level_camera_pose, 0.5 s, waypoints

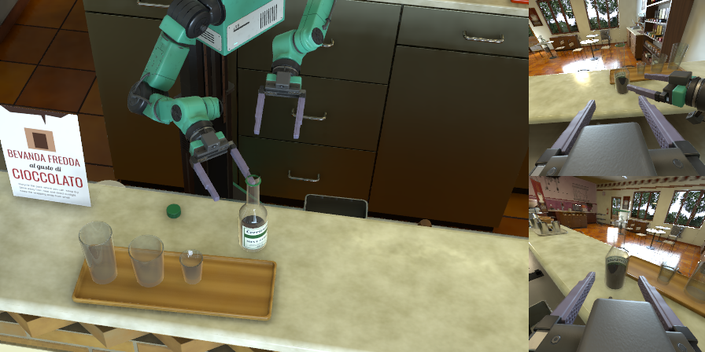R -49 1231 1153, 49 26 -83, -86 0 -51, 80. L 49 1173 1283, -13 38 -92, -99 0 14, 80. Camera 1328, 1 72 70, 100 -2 0
R488808538549526417414500449080 L512793571487538408401500514080

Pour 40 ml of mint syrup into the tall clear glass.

R496813525548533419414500449080
